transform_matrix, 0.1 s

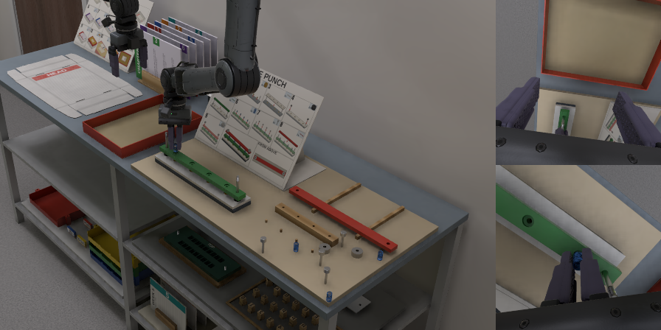R 31 47 95, -12 -12 -99, -72 69 0, 12. L 40 291 266, 0 0 -100, 100 0 0, 94. Base. Camera -1023 -1422 1145, 58 62 -53, 74 -67 2
right matrix: -0.679 -0.724 -0.118 0.031 -0.714 0.689 -0.120 0.047 0.168 0.003 -0.986 0.095; gripper: 0.012
left matrix: 0.001 1.000 0.002 0.040 1.000 -0.001 -0.001 0.291 -0.001 0.002 -1.000 0.266; gripper: 0.094
base: 0.000 0.000 0.000

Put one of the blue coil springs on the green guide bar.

right matrix: -0.680 -0.724 -0.117 0.032 -0.714 0.690 -0.118 0.048 0.167 0.003 -0.986 0.092; gripper: 0.000
